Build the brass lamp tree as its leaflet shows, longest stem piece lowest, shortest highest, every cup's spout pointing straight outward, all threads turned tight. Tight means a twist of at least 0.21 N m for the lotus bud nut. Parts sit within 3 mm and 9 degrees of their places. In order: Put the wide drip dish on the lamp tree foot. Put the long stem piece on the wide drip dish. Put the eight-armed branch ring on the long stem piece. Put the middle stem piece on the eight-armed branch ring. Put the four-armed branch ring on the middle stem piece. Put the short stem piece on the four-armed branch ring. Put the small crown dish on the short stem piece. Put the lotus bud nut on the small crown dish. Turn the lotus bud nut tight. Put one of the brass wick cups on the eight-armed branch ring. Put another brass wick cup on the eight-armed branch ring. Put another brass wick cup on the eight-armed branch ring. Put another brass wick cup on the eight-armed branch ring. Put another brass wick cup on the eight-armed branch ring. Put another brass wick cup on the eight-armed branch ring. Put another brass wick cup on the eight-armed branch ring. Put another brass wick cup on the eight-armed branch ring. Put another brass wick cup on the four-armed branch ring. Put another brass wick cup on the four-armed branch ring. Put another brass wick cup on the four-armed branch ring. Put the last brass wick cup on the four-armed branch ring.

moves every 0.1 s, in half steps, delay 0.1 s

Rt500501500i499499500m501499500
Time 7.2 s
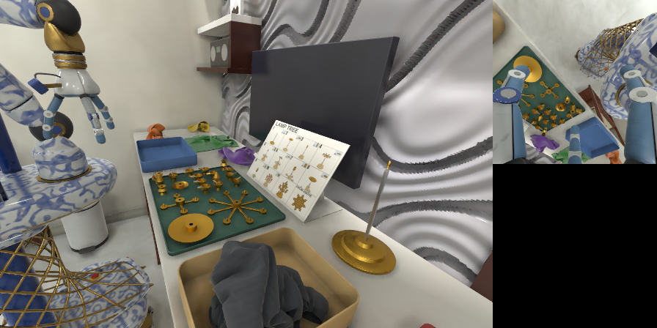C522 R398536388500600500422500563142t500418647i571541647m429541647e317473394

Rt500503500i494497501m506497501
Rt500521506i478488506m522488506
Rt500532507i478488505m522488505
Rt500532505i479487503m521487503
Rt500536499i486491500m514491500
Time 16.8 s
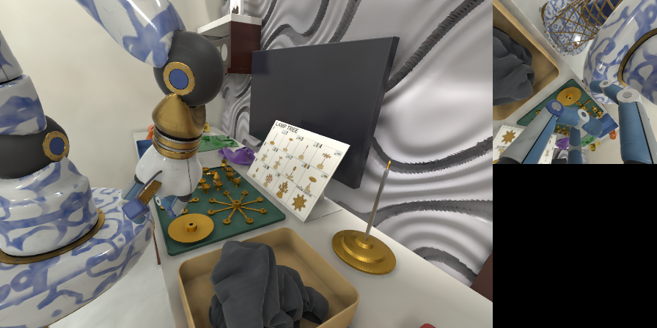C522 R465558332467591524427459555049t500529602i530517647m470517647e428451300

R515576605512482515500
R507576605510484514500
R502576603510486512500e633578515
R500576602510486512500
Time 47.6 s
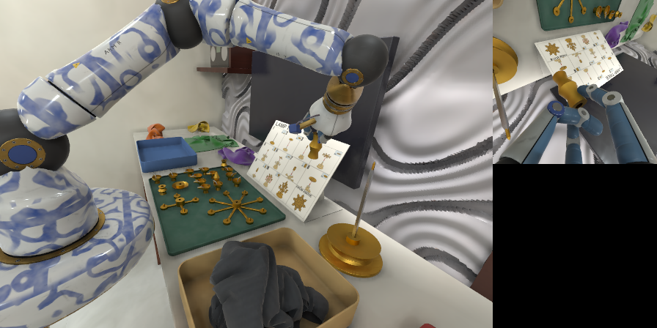C522 R551532385509569572511427568021t500528603i513505647m487503646e470477367

R596460445503532497500e541524457
R588466449501528496500
R580474454501524498500
R561482467501520498500
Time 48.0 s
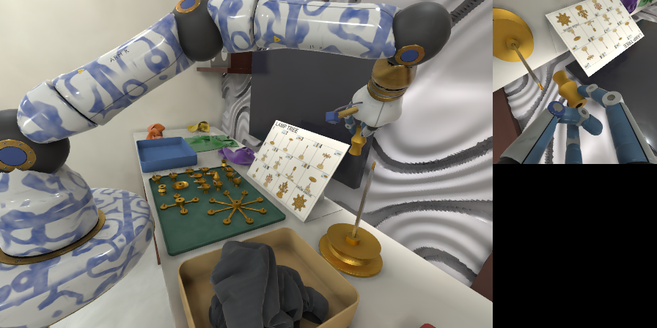C522 R571525374524569569524427564021t500528603i513505647m487503646e479483356

R539490480501514498500
R518494492
R505498498
hold
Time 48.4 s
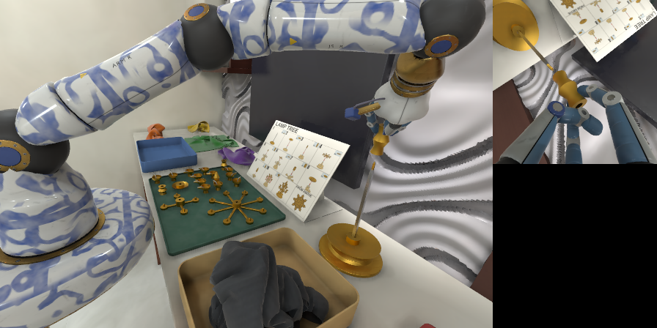C522 R576524371528569567528427563021t500528603i513505647m487503646e481485353

hold
hold
hold
hold
R499502502496500501500
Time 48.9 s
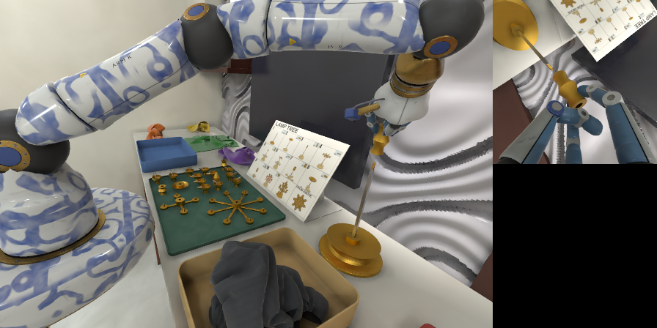C522 R576524371528568567527427563021t500528603i513505647m487503646e481485353

R501506504489500502500
R504514508484500503500
R504520508482500504500
R502524505484500503500
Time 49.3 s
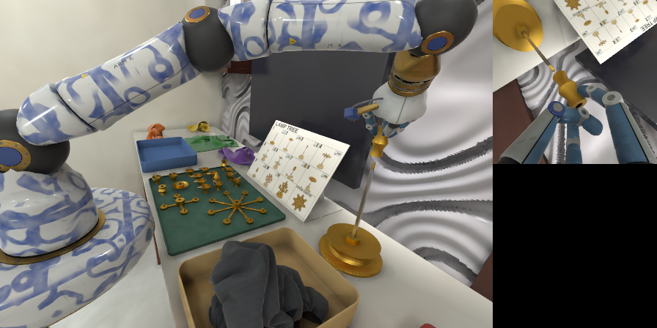C522 R577528372527576559529435570021t500528603i513505647m487503646e482487355

R501526504491500501500
R499526502
R498528499
R498532499e503514514
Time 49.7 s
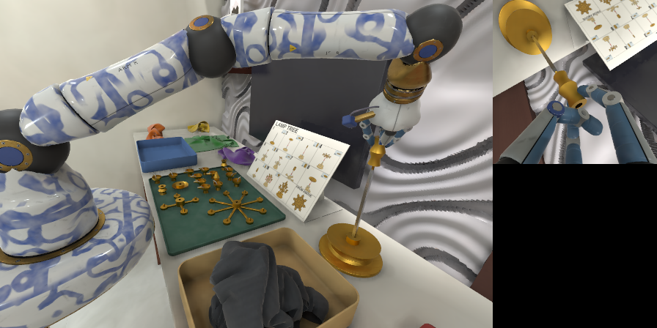C522 R577534373526578556529438573021t500528603i513505647m487503646e482488357

R500538500e503516514
R500552500e503516514
R498564499
R498576499
